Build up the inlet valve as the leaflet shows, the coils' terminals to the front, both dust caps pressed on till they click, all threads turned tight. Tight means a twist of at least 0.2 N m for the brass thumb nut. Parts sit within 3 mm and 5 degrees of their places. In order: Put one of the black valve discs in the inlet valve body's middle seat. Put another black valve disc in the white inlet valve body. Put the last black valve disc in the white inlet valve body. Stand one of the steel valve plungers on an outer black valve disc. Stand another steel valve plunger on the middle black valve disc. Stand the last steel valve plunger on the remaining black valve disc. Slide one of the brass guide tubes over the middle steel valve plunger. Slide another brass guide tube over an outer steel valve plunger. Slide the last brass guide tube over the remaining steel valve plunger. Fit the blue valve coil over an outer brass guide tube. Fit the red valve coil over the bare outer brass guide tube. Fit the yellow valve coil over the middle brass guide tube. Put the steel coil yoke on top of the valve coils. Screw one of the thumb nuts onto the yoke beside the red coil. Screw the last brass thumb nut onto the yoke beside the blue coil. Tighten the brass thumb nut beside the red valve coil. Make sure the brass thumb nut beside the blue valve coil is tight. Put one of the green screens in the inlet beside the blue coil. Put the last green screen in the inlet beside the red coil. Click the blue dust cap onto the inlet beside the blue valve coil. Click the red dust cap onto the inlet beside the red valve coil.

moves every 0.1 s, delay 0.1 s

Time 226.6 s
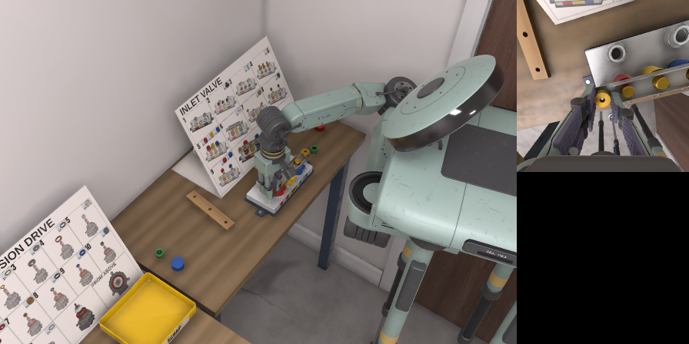C548 R513831529500600500577500564022e596778565

hold
hold
R500499502
R500497501
R500494501
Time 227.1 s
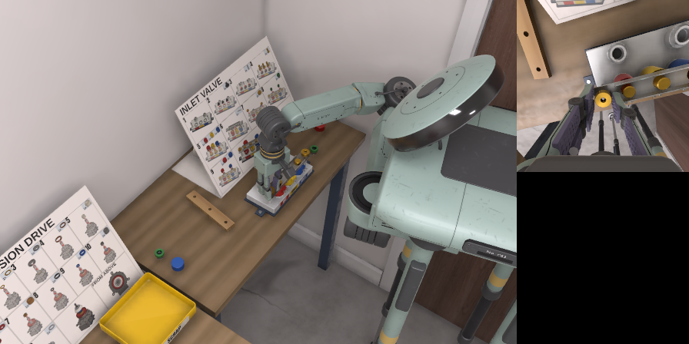C548 R513831529501600500577500564027e595778565

R500492502
R500491502
hold
hold
hold
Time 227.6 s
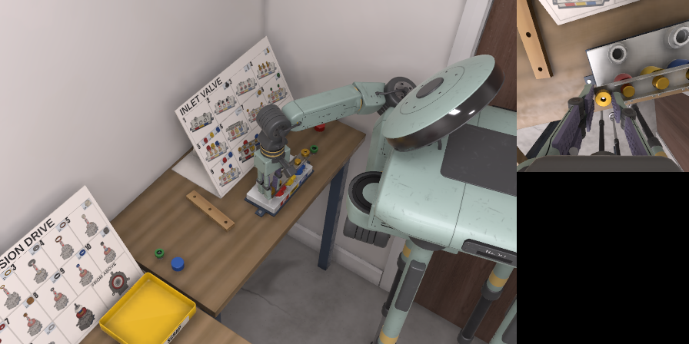C548 R513829530500600499577500564027e596778565

hold
R501493501501501500500
R502486502501502500505
R505485506500507500500e509490494
R508490512500513500500
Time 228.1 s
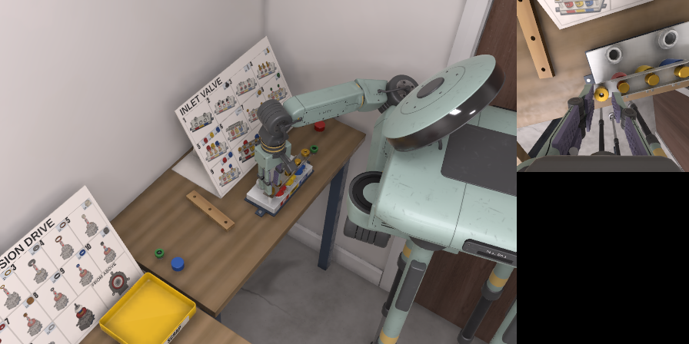C548 R514824530500600501578499562030e596776564

R513495519500522500500
R517499525500529500500
R521502530500535501500
R524502535500540501500
R525502536500541500500e534491479
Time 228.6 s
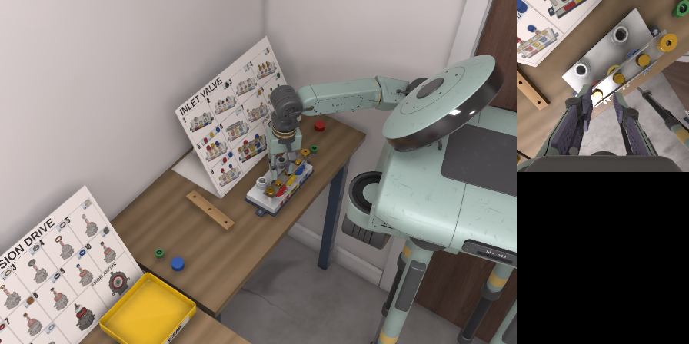C548 R522823542499600501598500518032e609773558

R525502536500540500500
R524502535500540500500
R523501533500539500500
R520501529500534500500
R516502523501526500500
